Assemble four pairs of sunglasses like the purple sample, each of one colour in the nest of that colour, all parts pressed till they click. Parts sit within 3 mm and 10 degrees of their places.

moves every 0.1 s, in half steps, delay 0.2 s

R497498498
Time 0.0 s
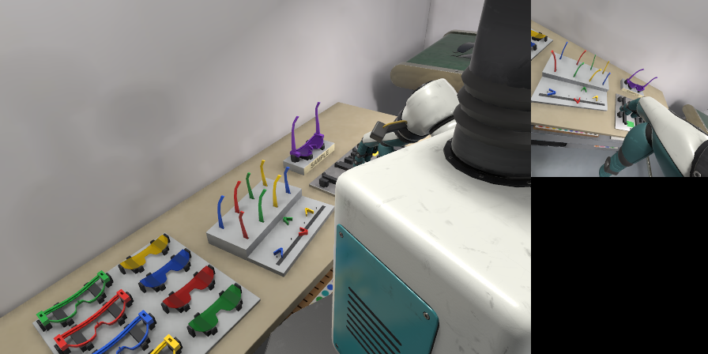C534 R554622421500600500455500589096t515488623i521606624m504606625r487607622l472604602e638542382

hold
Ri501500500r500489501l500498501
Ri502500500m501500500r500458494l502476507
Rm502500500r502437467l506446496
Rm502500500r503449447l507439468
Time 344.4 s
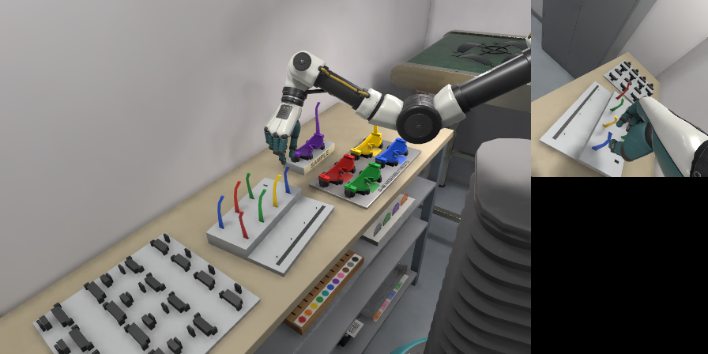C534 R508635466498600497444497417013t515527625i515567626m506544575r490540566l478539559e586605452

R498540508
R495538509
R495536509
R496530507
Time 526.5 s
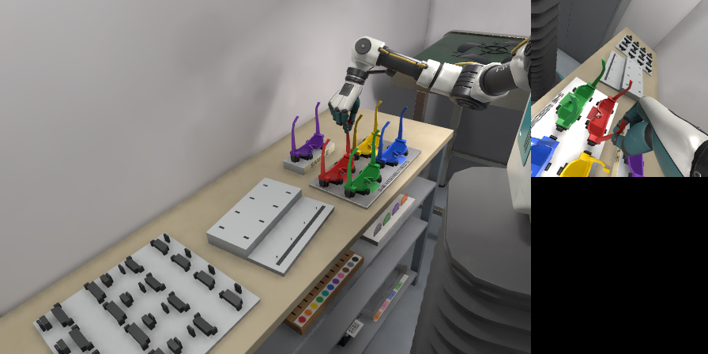C534 R557641513504600504427506431000t515538624i516552626m506545562r490542556l478542551e629600478

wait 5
R498496496
hold
hold
hold
R500502496
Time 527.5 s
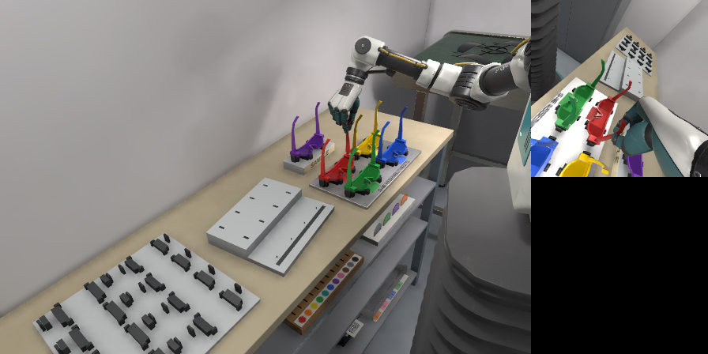C534 R556640512504600504427506431000t515538624i516552626m506545562r490542556l478542551e628600478

R500506496
R499510497
R499510497
hold
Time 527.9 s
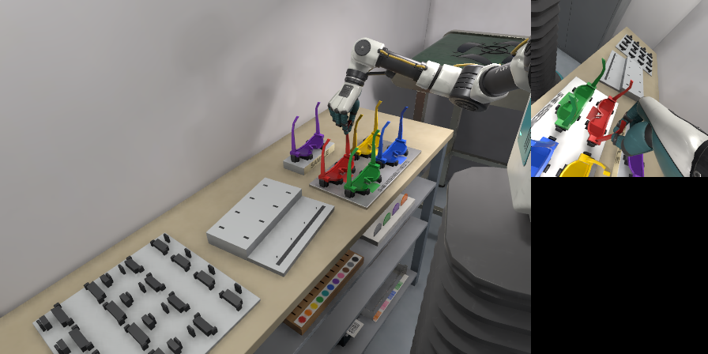C534 R556642512504600504428506431000t515538624i516552626m506545562r490542556l478542551e628601477

R501500498
hold
hold
hold
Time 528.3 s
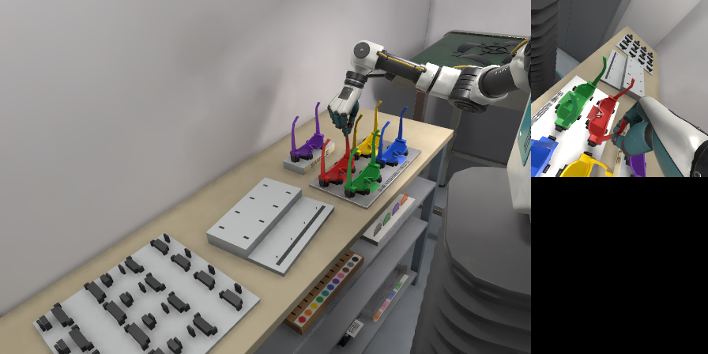C534 R556643512504600504427506431000t515538624i516552626m506545562r490542556l478542551e628602477

Rt501504499i501496499
Rt500501500i500499500
Rt500498500i500502500
Rt500496500i499504500
Rt500489500i498513499m500499503r500499502l500499501
Rt500488500i498514499r501497503l501497503
Rt500494500i499510499m500499507r500499506l500499504
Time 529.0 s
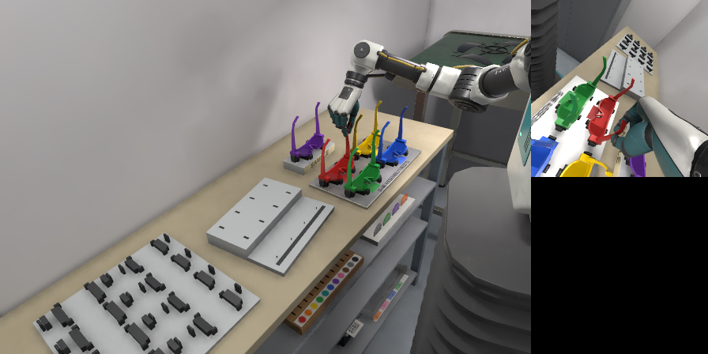C534 R556643512504600504427506431000t515535624i516555626m507545563r490542556l478542551e628602477

Ri500504500m500500503l501499503
Rm500498505r500499503l501499506
Rm500498504r500500502
R500488496i500499500r500500502
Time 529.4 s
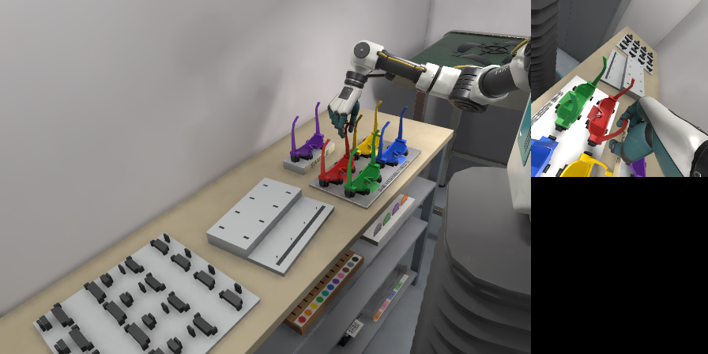C534 R556643512504600504427506431014t515527624i515568625m507544568r490541562l478540555e628602477

R502474492m500500502r500500502
R503464490m500501502r500500502
R503462488r500500502
R502470489
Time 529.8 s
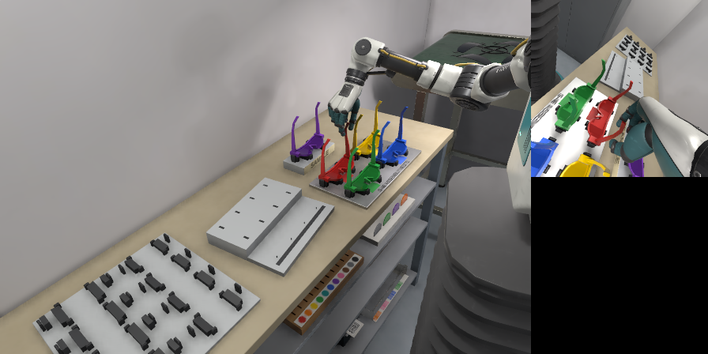C534 R556640512504600504427506431013t515527624i515567625m507542572r490540565l479539559e629601477

Rm499501501
hold
hold
hold
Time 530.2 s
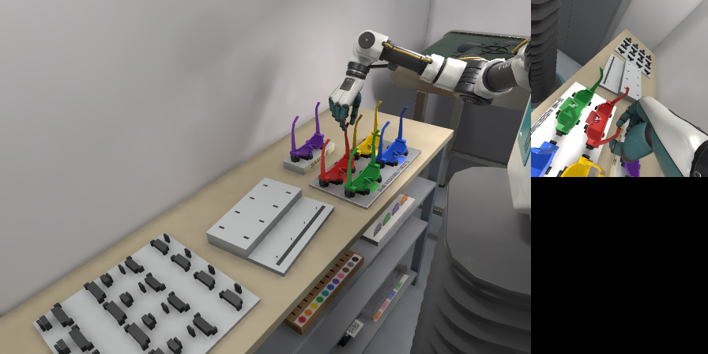C534 R556636510504600504428506431013t515527624i515567625m506543574r490540566l479539559e631598479

hold
R517498491492500509500
R531500486485500514500
R534502494488500512500
R523506504494500506500
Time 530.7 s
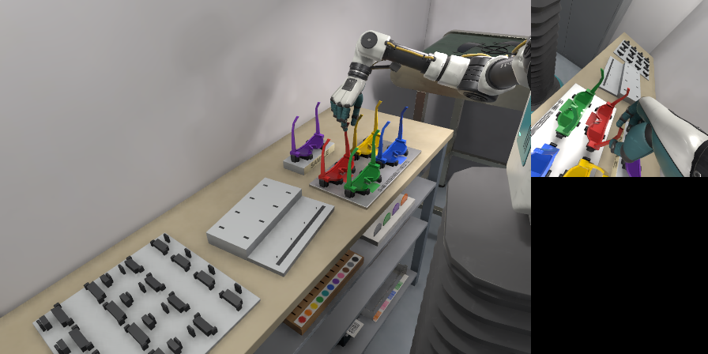C534 R558636509500600500427500431013t515527624i515567625m506543574r490540566l479539559e634596480

R511510504
R504510500
R508510498
R514506499
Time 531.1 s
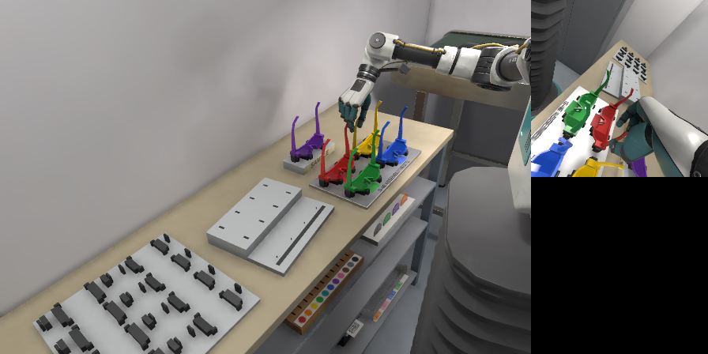C534 R562638510496600496428494431013t515527624i515567625m506543574r490540566l479539559e641591481

R515506502
R512512500
R507518500m501500501
R502526501m501500502
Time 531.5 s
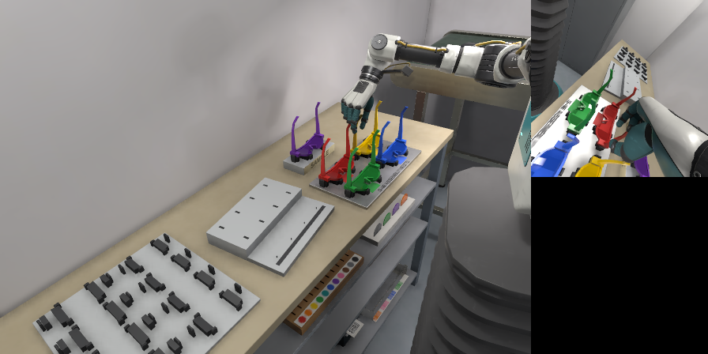C534 R565639510496600496428494431013t515527624i515567625m506544573r490540566l479539559e643589481

hold
hold
hold
R503510502m500499503
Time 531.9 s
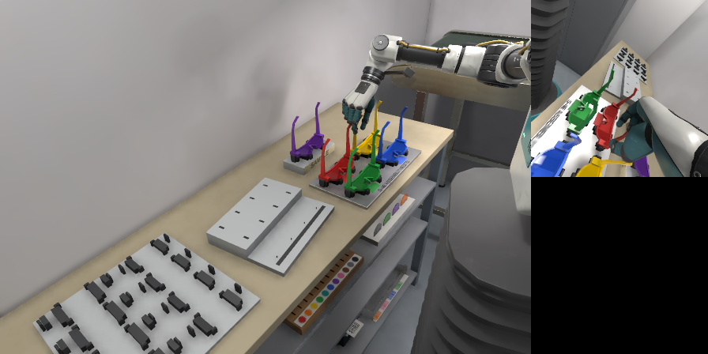C534 R565640510494600496428493431013t515527624i515567625m507544573r490540566l479539559e643589481

R503494502
R501476498m499499503
R499456495
R500432493m500500499
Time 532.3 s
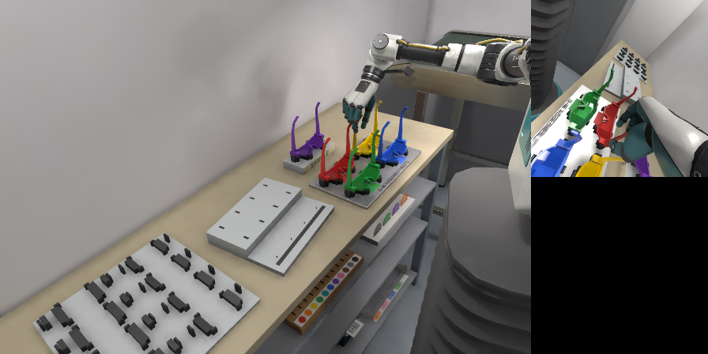C534 R566639511495600495428493431013t515527624i515567625m507543575r490540566l479539559e644588481

R500420493
R500430496
R501450498m500501499
R501472498
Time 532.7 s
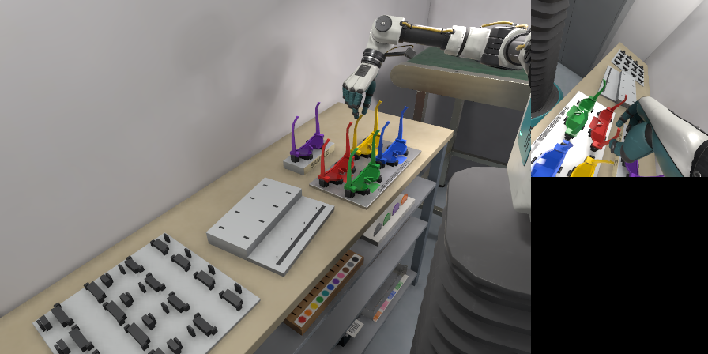C534 R565625510496600496428495431013t515527624i515567625m507543575r490540566l479539559e646579484

hold
hold
hold
hold
R498492522t501493500i500507500
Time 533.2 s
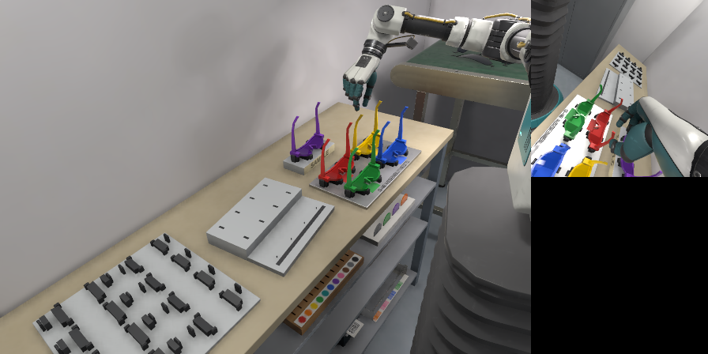C534 R565621510497600496428494431013t515527624i515567625m507544574r490540566l479539559e646575485

R498486550t501481500i500519500
R495482567t500470500i500529500
R495480576t500468499i500531499
R494482564i500521498
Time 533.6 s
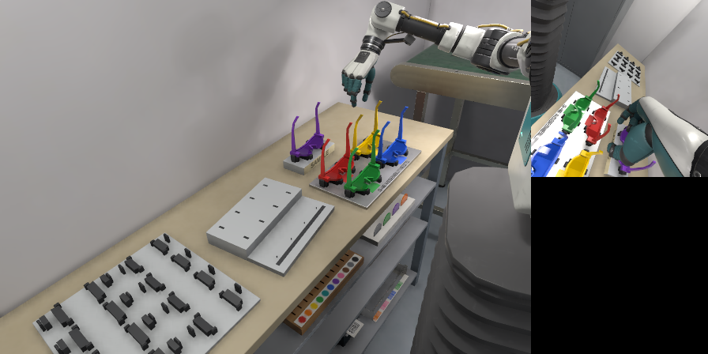C534 R565619518496600496428494431031t515516624i515579626m506544574r490540566l479539559e641581485

R496484546t500489498
R499488525
hold
hold
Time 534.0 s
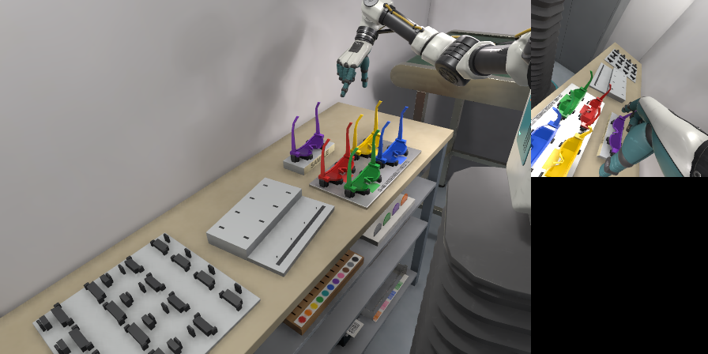C534 R564616531496600495428493431071t515488623i515606624m506544574r490540566l479539559e621585485

hold
hold
hold
hold
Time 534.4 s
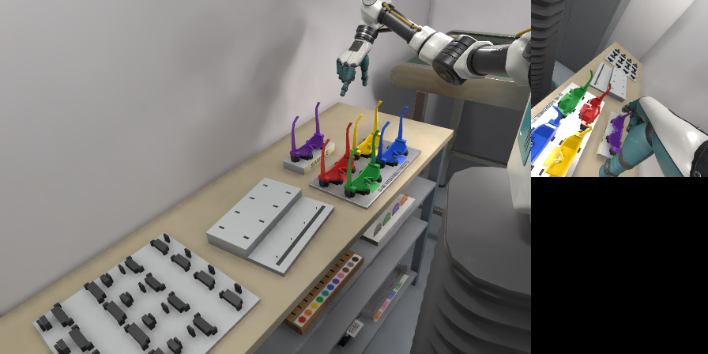C534 R564616532496600496428494431072t515488623i515606624m506544574r490540566l479539559e619585485

R503498495
hold
hold
hold
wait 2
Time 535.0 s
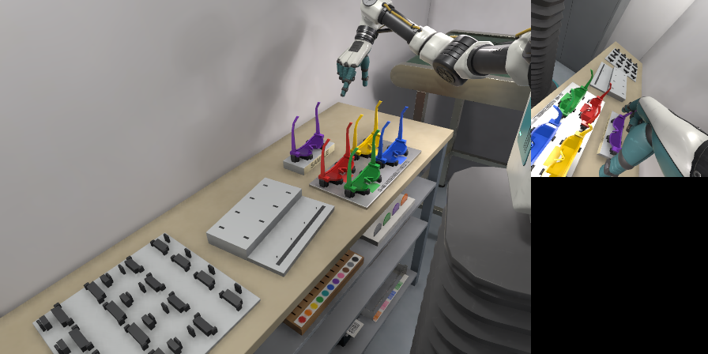C534 R564616531497600496428495431072t515488623i515606624m506544574r490540566l479539559e619585485

hold
hold
hold
hold
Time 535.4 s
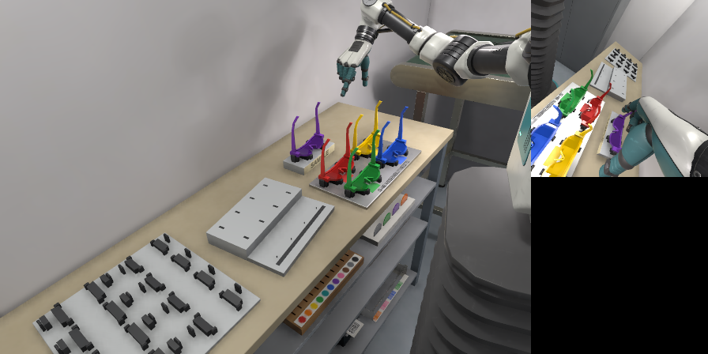C534 R564616531497600496428494431072t515488623i515606624m506544574r490540566l479539559e619585485

hold
R500496496
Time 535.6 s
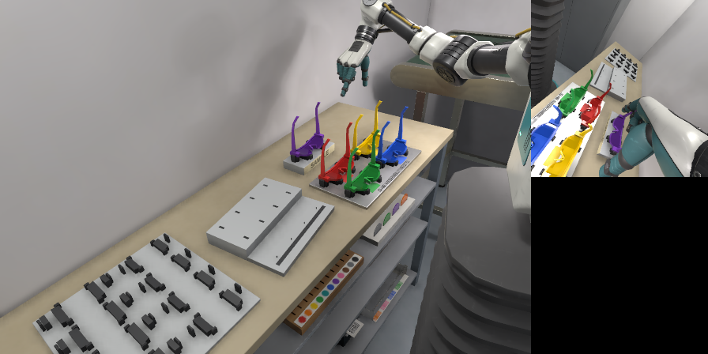C534 R564616532497600496428494431072t515488623i515606624m506544574r490540566l479539559e619585485

done
